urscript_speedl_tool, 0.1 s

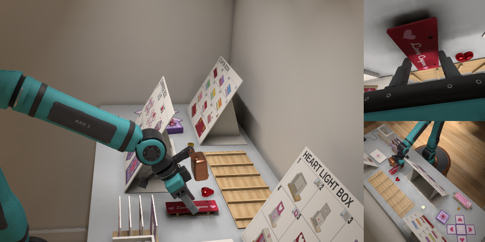R 52 699 1151, 55 83 8, -14 0 99, 57. Base. Camera 727, 1 36 93, 100 -3 0

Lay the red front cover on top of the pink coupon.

speedl(in_tool([-0.054, 0.001, -0.098, 0.10, 0.02, 0.14]), a=5)
rq_move(151)
set_base([0.000, 0.000, 0.00])
